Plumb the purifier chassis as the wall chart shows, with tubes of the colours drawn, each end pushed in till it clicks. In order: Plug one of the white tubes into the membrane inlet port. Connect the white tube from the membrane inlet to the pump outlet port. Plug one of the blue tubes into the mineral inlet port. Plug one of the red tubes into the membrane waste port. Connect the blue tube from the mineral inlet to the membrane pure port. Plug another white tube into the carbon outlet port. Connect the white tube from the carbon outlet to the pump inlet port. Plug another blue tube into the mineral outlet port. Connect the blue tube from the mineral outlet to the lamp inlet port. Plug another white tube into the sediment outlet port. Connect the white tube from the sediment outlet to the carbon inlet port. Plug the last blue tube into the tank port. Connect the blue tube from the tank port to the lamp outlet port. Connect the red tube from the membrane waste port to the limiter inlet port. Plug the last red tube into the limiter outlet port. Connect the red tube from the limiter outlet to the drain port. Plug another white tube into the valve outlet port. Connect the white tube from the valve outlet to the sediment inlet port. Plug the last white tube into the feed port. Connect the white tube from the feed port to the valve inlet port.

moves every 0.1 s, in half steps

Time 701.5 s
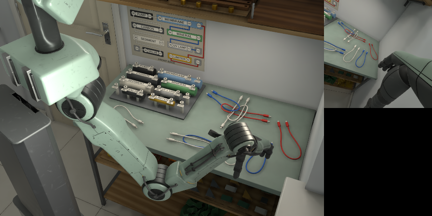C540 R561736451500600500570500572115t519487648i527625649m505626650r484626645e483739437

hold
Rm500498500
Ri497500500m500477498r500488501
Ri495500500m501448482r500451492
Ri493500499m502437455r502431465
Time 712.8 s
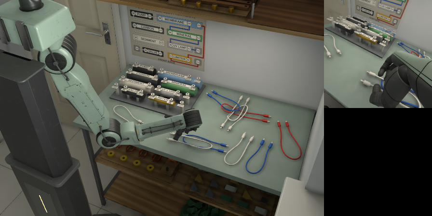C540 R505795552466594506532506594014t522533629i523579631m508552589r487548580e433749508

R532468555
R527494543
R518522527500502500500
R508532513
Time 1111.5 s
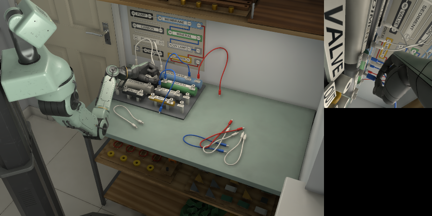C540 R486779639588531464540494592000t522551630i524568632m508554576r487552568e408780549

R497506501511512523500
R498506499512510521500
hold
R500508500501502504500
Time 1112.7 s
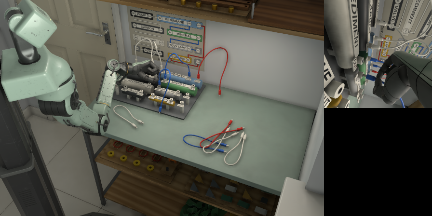C540 R485779639581543461546493589000t523551630i525568632m508554576r487552568e410777553

R496502499
R498504499
R502506501
hold
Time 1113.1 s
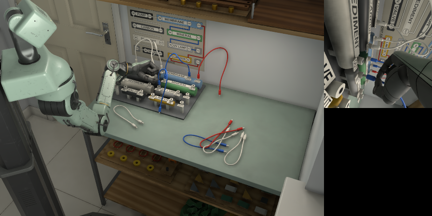C540 R485779639582543461546493589000t523551630i525568632m508554576r487552568e409777552

R502508501
R502508501
hold
hold
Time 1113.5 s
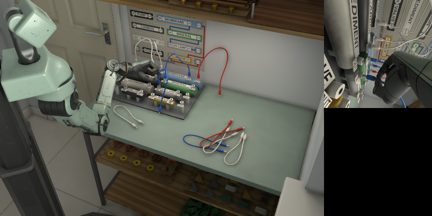C540 R485780639582543462546493589000t523551630i525568632m508554576r487552568e409777553

hold
hold
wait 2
R503504499
R501502498
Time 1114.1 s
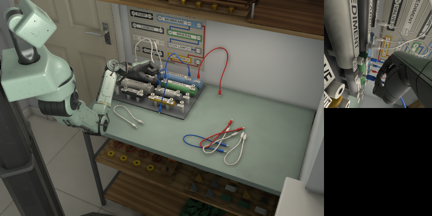C540 R485779639581543461546493589000t523551630i525568632m508554576r487552568e409777553

hold
R498502499
R496502499
hold
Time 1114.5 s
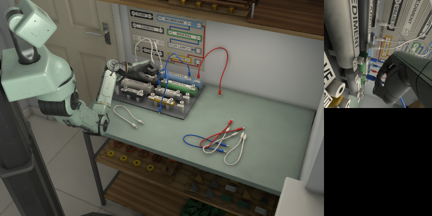C540 R484779639581543461546493589000t523551630i525568632m508554576r487552568e409777552

R500504500
R502506501
hold
R503508499
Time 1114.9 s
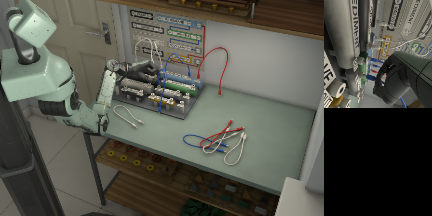C540 R484780639581543461546493589000t523551630i525568632m508554576r487552568e409777552

hold
hold
R502508501
hold
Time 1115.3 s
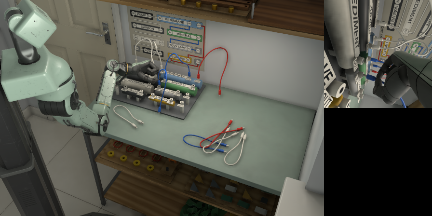C540 R484780639582543462546493589000t523551630i525568632m508554576r487552568e409777552

hold
R503498499
R504488499
R510480501497498497500
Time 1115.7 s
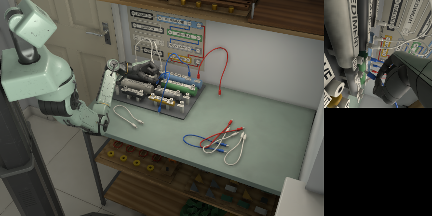C540 R485779639581543461546493589000t523551630i525568632m508554576r487552568e410777553

R513478500494494494500t503522485i504479486m500500499r499501499
R511484499491490490500t502518488i503482489m500500498r499501498
R511492499486486487500t501514491i502486492
R510498501482484485500t501511494i502489494
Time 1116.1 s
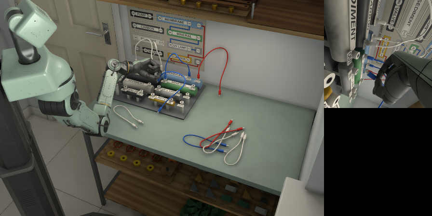C540 R488775639587535464539497592000t522550630i524568632m508554574r486552566e410778551

R510502501482484485500t501509494i502490494m500499502r500499502
R511504499486484487500t501510494m500499503
R509506499487486487500t501511493i502489493m500499503r501499503
R506508500491490490500m500500502
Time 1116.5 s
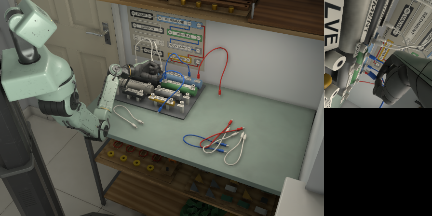C540 R490775640593522471528505596000t522550630i524568632m508553577r486551568e410781547

R504512501494494494500t501512493i502488493
R502508501497496497500i503487493
Rt502513492
Ri503486492
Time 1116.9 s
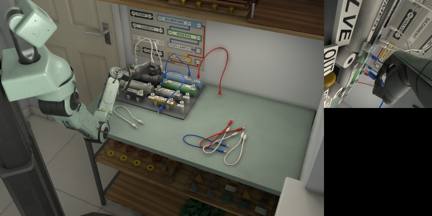C540 R491777640595518474525507597000t523550630i526568632m508554578r487551569e410782545

Rt501514491
Rt501515491i501486491
Rt501515490i501485491r500500499
Rt501516490m500500499
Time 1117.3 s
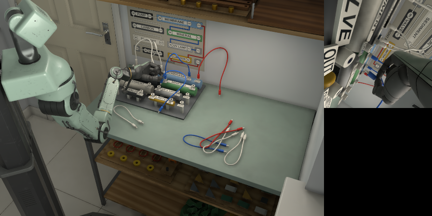C540 R491777640595518474525507597000t523550630i525568632m508554578r487551569e410782545

Ri503484490
Rt502517489
Ri504483489
Rt503518488
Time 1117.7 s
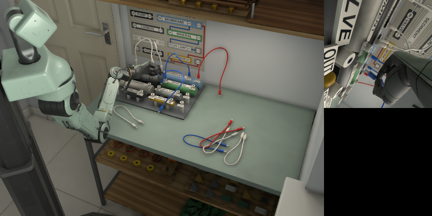C540 R491776640595518474525507597000t522550630i524568632m508554577r487551568e410782545

Rt503519488i504482489
R498502499499500502500t503519487i504482488
R498508499500502506500t503520487i504481488
R498512499502502507500t503518488i504482489
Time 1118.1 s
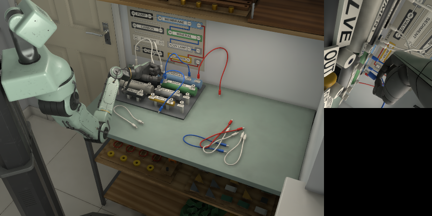C540 R490777640594520473526508596000t523550630i524568632m508554577r487551568e410781546

R500512500t502515490i503485491
R500512500t501513492i502488493
R500508500t501510494i502490494
R498504499m500500501r500500501
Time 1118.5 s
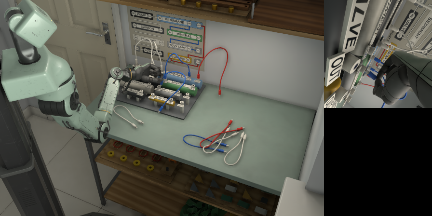C540 R490780640594522473526507596000t522550630i524568632m508554577r487551568e410782545

R500504500t501508495i502492495m500500502r500499502
R498506499500500494500i502491495m500499503r500499503
R492506499500500481500t501509495m500499503
R485506499499500472500t501510494i502490494r500500502
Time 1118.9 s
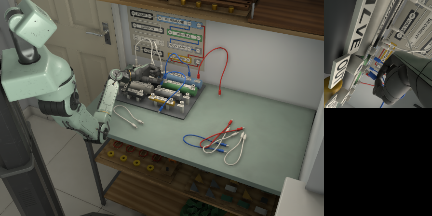C540 R490780640595516473527505596000t523550630i524568632m508553580r487550571e409782544

R485506501500500468500m500500502
R489506502503502480500t501511494i502489494
R491504501508506501500t501511493i502488493r500499501
R496502501509510516500t501512493
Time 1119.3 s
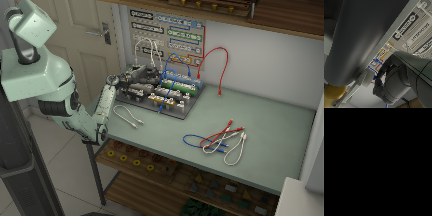C540 R487779640596505471529499596000t523550630i524569632m508553582r487550572e407783544

R497502501510510520500i502487493
R498502499512510521500t502513492i503487492
R498502499514510522500t502514492i503486492
R498502499511510523500t502514491r500501499
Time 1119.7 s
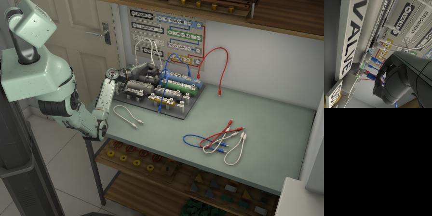C540 R486779640591522466536495593000t523550630i525569632m508553582r487549573e408780548

R498504499511510523500t502515491i503485491m500500499
R498504499512510521500
R499510497511512523500
R501518496506510519500t496516490
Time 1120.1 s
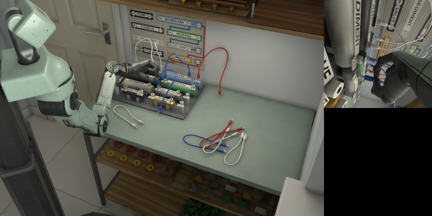C540 R485779639583540462544493589000t524553629i533562629m508553581r487550572e409777552

Rt501514491i494493496r500500499
Ri495492496m500500499
R497498497t505513492i498489494
Rt505503497i499494497
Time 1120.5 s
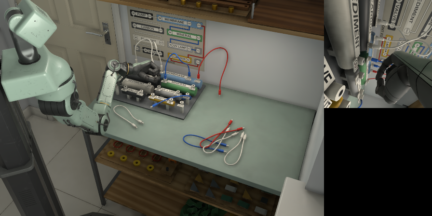C540 R485780639581543461546493588000t517555628i526564630m508553580r487550571e410777553

Rt506503498i500495498m500500501r500500501
Rt507507496i502492496m500500502r500499502
Rt507512493i502489493m500501500r500500499
Rt505506495i501494496m500500496r500501497
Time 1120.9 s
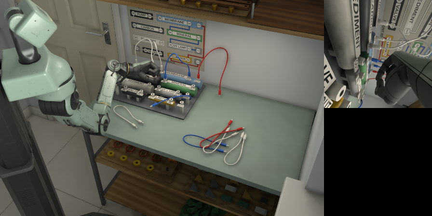C540 R485780639581543461546493588000t518553628i527562630m508553581r487550572e410777553

Rt504502498i499499499m500500496r500501497
Rt503498500i498502501m500500497r500501497
R500498500m500501499r500501499
R502490501i500502500m500500502r500500501
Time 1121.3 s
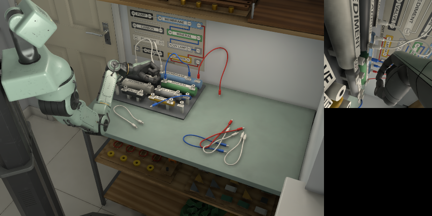C540 R485780639581543461546493588000t519550628i526564630m508553577r487551568e410777553

R504480499t502500499i500501500m500500503r500499503
R506478500498496499500m500500504r500499503
R508480501495494496500m500500503r500499502
R511486499490490492500t502505498i501496498r500499502
